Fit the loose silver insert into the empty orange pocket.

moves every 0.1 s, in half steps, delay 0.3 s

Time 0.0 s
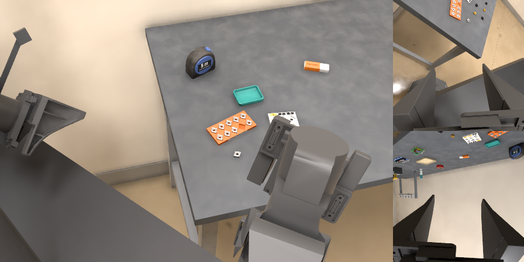C551 R540632342530547583412480543075 L449646381579561510553441440075

hold
L518488495487496494500
L549472484467492487500
L585466485445480484500
L624466489424464484500
L651468494408450483500
L666476499401440485500
L667488503400432487500
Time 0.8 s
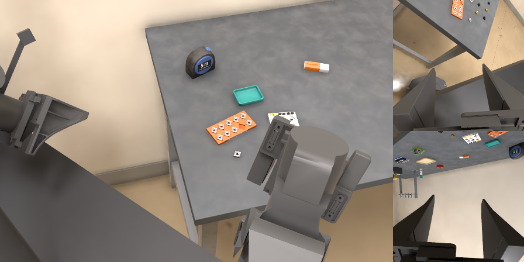C551 R540632342530547583412480543075 L451647381578562509556439444075

L659502504402428491490
L649514506403426495500
L638524507405424499491
L628530509405422502500
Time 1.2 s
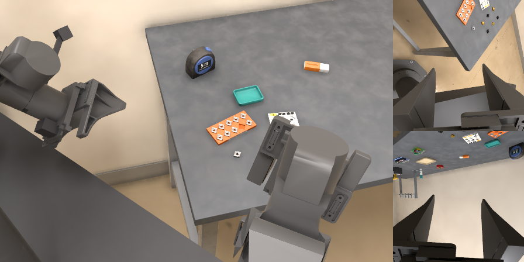C551 R540632342530547583412480543075 L468649383573568507568429480075

L619534506407420503490
L608540504407420506500
L597546502409420510490
L588550497410420511500
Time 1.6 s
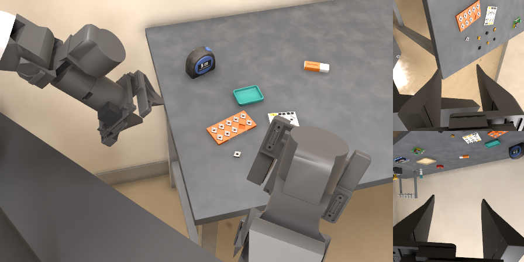C551 R540632342530547583412480543075 L486653385570572503569432527056

L579554495410422511491
L572556494412424513500
L563556494416426511500
L554552502424432511500
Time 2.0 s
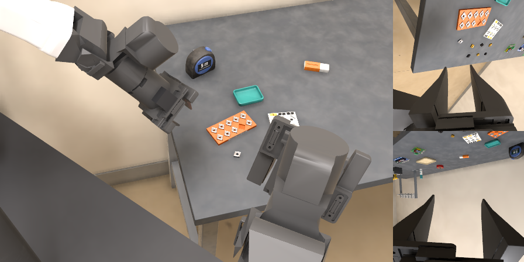C551 R540632342530547583412480543075 L499657387568574500556448564036

L546544506435442507500
L533534505451456505500
L523522504468472504500
L519512503
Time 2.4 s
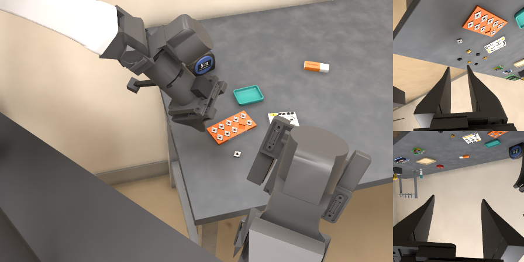C551 R540632342530547583412480543075 L510665388566575495530480593027

L517504502
hold
hold
L514502502
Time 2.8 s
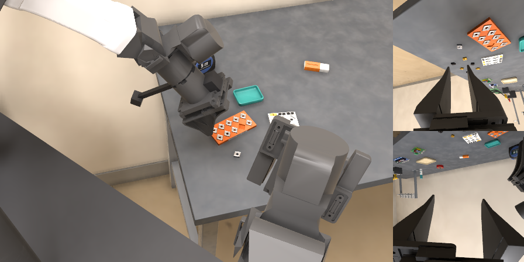C551 R540632342530547583412480543075 L513669389564576493514498599027

L531504498500498494500
L555508495502500489500
L582516492505500483500
L604528490506500478500
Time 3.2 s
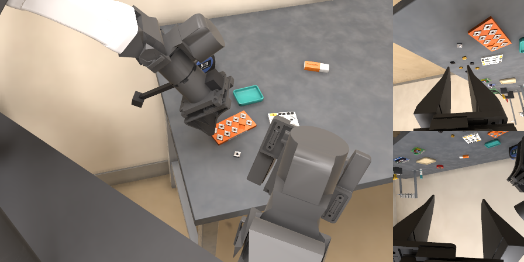C551 R540632342530547583412480543075 L513669389565576492513499599027

L613542487
L607556487506500484500
L583564490502500491500
L556568494501500498500
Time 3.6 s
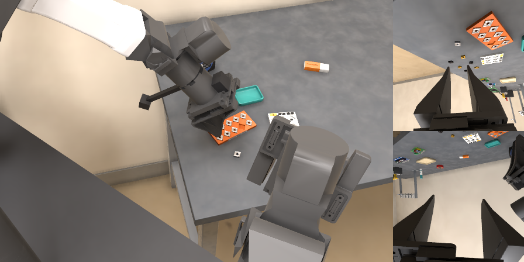C551 R540632342530547583412480543075 L518671389566574493513498599027

L531562498500498503500
L517550499
L511534499500498503500
hold
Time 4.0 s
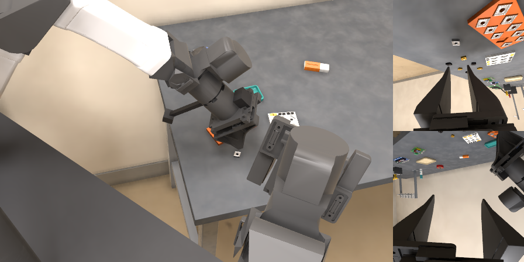C551 R540632342530547583412480543075 L529679387569572493514496599027

hold
hold
hold
L514506499
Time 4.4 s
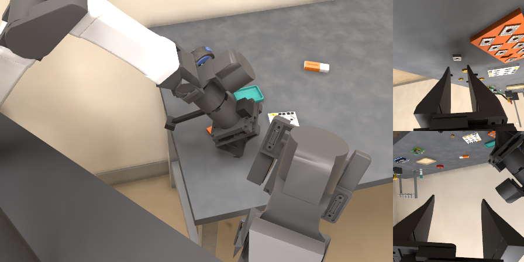C551 R540632342530547583412480543075 L529685387566574492514497599027

L511508499
L503518497500498503500
L494528498501498508500
L491534495499498510500
L490538496
L491534495499498510500
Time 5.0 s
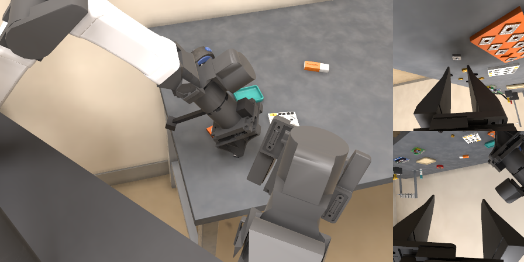C551 R540632342530547583412480543075 L529685387567574492514497599027

hold
hold
hold
hold
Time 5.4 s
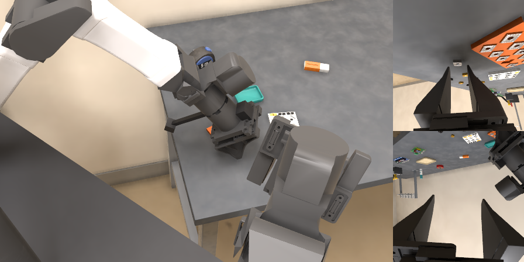C551 R540632342530547583412480543075 L528687387565575492514498599027

L495518496
L494520498499498507480
hold
L497512497500498506500
L506480500501498498500
L517446502502498491500
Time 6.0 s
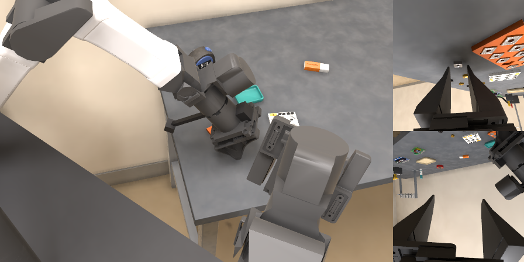C551 R540632342530547583412480543075 L528688387565576492514498599027

L523430504501492487500
L527420508498480485500
L531408525490458484500
L532404542483434483500
L527424551479418487500
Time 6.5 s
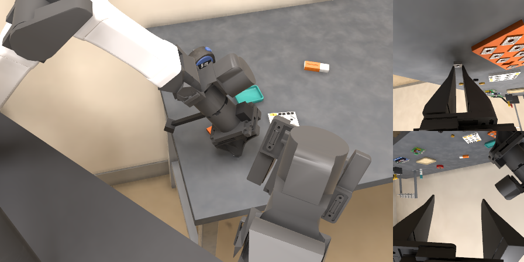C551 R540632342530547583412480543075 L528687387565576493514497599011

L519450554474408493500
L506484553472404502500
L496510553472402507500
L492516552471402509500
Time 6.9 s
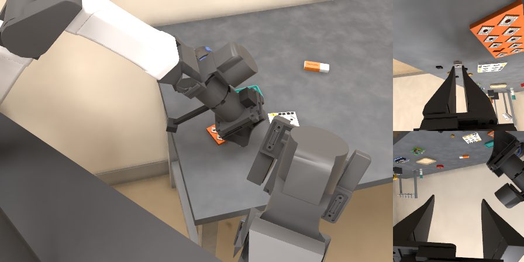C551 R540632342530547583412480543075 L531680390569572503493502600011

L490522550472404510500
L486528546471404512500
L482528545473404513500
L483524544473404513500
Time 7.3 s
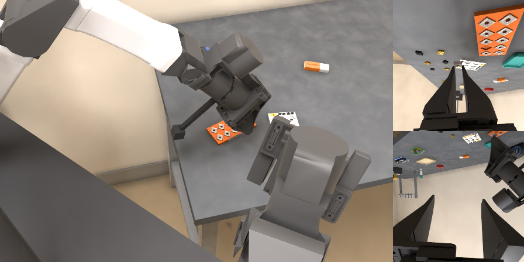C551 R540632342530547583412480543075 L533677395565573519458514590011

L484520545474404512500
L484520542475406510500
L481524542475406513500
L478530540475410513500
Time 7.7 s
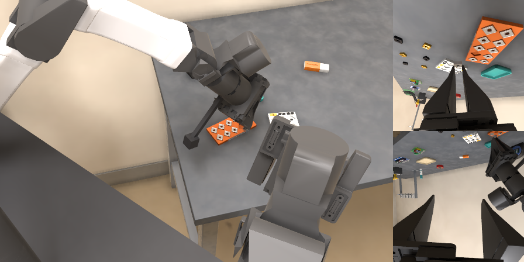C551 R540632342530547583412480543075 L533678400553578532429522567011

L480534538478416513500
L482536535481430513500
L484538531487444512500
L487540523
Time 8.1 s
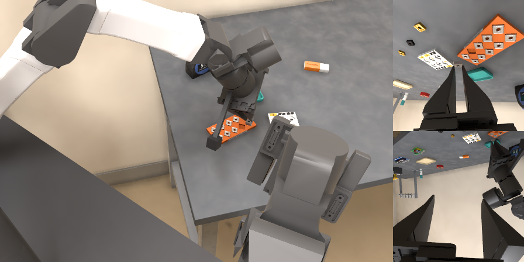C551 R540632342530547583412480543075 L534678404540583540410526536011

L488540516496478510500
L491536511498488509500
hold
hold
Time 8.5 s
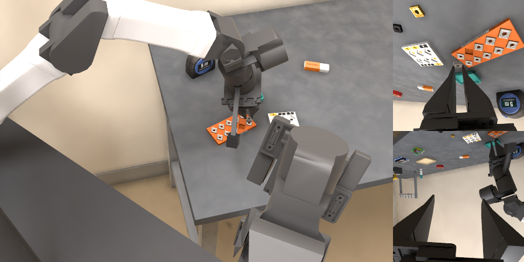C551 R540632342530547583412480543075 L534681408529586542404526512011

hold
hold
L485524511502500510500
L474536512504502517500
